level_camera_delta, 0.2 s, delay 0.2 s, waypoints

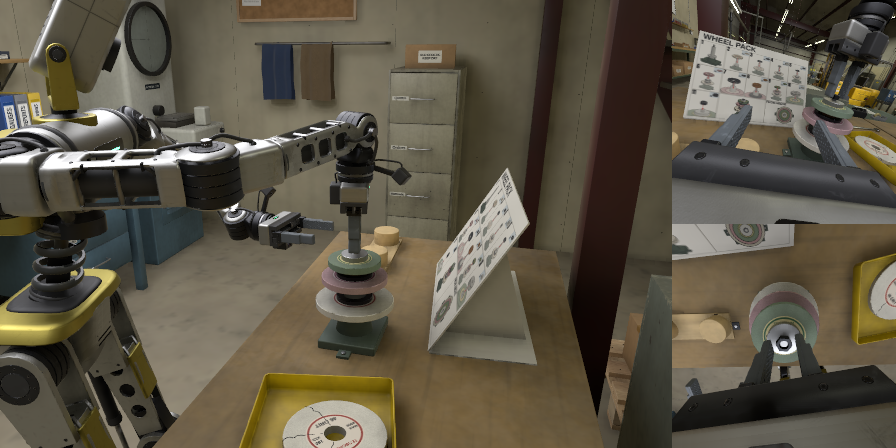R 33 349 923, 0 100 0, -8 0 -100, 31. L -39 386 1088, 91 -5 -41, -42 0 -91, 86. Base. Camera 544, 0 32 95, 100 1 0

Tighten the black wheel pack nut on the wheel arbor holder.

R500500500500481500469 L500500500500499499500 B500500500
